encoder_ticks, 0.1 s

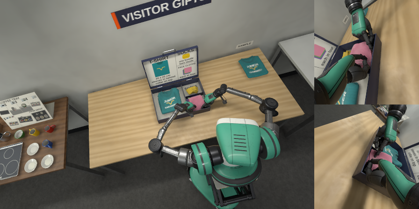R joints 89 37 -77 93 99 -66 -37, 526 -29 848, 0 -4 -100, 5 100 -4, 0, tips 32 83 86, 29 111 121, 6 41 64, -10 37 59, -22 37 55. L joints 88 62 -75 113 88 -60 -6, 508 146 863, -2 3 -100, -57 82 4, 0, tips 33 -78 94, 30 -111 121, 5 -40 63, -10 -37 59, -22 -37 54. Torso joints 166. Base. Camera -128 337 2270, 48 4 -87, -21 -97 -16
3062,2469,1176,3102,3176,1293,1631,0,32,83,86,29,111,121,6,41,64,-10,37,59,-22,37,55,3052,2755,1192,3336,3047,1371,1979,0,33,-78,94,30,-111,121,5,-40,63,-10,-37,59,-22,-37,54,166,0,0,2048

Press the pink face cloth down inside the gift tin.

3059,2471,1176,3101,3176,1294,1629,0,32,83,86,29,110,122,6,40,64,-10,38,59,-22,38,55,3051,2761,1194,3334,3052,1369,1970,0,33,-78,94,29,-109,121,5,-41,64,-10,-38,58,-22,-37,54,166,0,0,2048
